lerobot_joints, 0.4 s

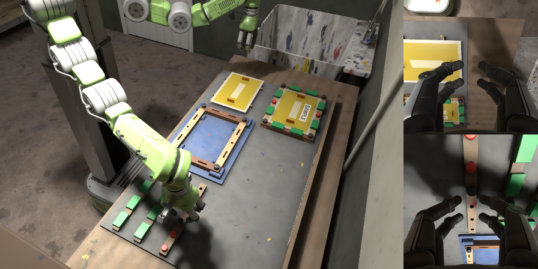R joints 23 22 39 39 142 129 -68, 573 -372 71, 0 14 -99, -100 0 0, 29, tips 18 -22 147, 18 22 146, -18 22 146, -18 -22 147. L joints 30 -6 66 59 105 165 -15, 455 412 153, 0 0 -100, 0 100 0, 24, tips 18 20 146, 18 -20 147, -18 -20 147, -18 20 147. Torso joints 727. Base. Camera 800 -720 813, -31 62 -72, 89 45 0
{"right_j1.pos": 23.1, "right_j2.pos": 22.0, "right_j3.pos": 38.7, "right_j4.pos": 38.9, "right_j5.pos": 141.5, "right_j6.pos": 128.8, "right_j7.pos": -67.8, "right_grip.pos": 23, "right_thumb_x.pos": 18.2, "right_thumb_y.pos": -22.4, "right_thumb_z.pos": 146.7, "right_index_x.pos": 18.4, "right_index_y.pos": 22.2, "right_index_z.pos": 146.4, "right_middle_x.pos": -18.4, "right_middle_y.pos": 22.3, "right_middle_z.pos": 146.3, "right_ring_x.pos": -18.4, "right_ring_y.pos": -22.0, "right_ring_z.pos": 146.7, "left_j1.pos": 29.9, "left_j2.pos": -6.4, "left_j3.pos": 66.0, "left_j4.pos": 58.8, "left_j5.pos": 104.6, "left_j6.pos": 165.1, "left_j7.pos": -15.5, "left_grip.pos": 19, "left_thumb_x.pos": 18.4, "left_thumb_y.pos": 19.9, "left_thumb_z.pos": 146.5, "left_index_x.pos": 18.4, "left_index_y.pos": -20.0, "left_index_z.pos": 146.8, "left_middle_x.pos": -18.4, "left_middle_y.pos": -20.0, "left_middle_z.pos": 146.8, "left_ring_x.pos": -18.4, "left_ring_y.pos": 20.1, "left_ring_z.pos": 146.9, "t1.pos": 726.5, "forward.pos": 0.0, "left.pos": 0.0, "turn_left.pos": 0.0}

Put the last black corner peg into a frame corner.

{"right_j1.pos": 23.3, "right_j2.pos": 22.6, "right_j3.pos": 36.2, "right_j4.pos": 39.0, "right_j5.pos": 143.2, "right_j6.pos": 125.6, "right_j7.pos": -66.2, "right_grip.pos": 22, "right_thumb_x.pos": 18.3, "right_thumb_y.pos": -22.2, "right_thumb_z.pos": 146.6, "right_index_x.pos": 18.4, "right_index_y.pos": 22.8, "right_index_z.pos": 146.7, "right_middle_x.pos": -18.4, "right_middle_y.pos": 22.0, "right_middle_z.pos": 146.3, "right_ring_x.pos": -18.4, "right_ring_y.pos": -21.9, "right_ring_z.pos": 146.6, "left_j1.pos": 29.9, "left_j2.pos": -6.5, "left_j3.pos": 66.0, "left_j4.pos": 58.8, "left_j5.pos": 104.5, "left_j6.pos": 165.1, "left_j7.pos": -15.5, "left_grip.pos": 19, "left_thumb_x.pos": 18.4, "left_thumb_y.pos": 19.9, "left_thumb_z.pos": 147.2, "left_index_x.pos": 18.4, "left_index_y.pos": -20.3, "left_index_z.pos": 147.0, "left_middle_x.pos": -18.4, "left_middle_y.pos": -20.3, "left_middle_z.pos": 147.0, "left_ring_x.pos": -18.4, "left_ring_y.pos": 20.0, "left_ring_z.pos": 147.0, "t1.pos": 726.6, "forward.pos": -0.2, "left.pos": 0.0, "turn_left.pos": 0.0}
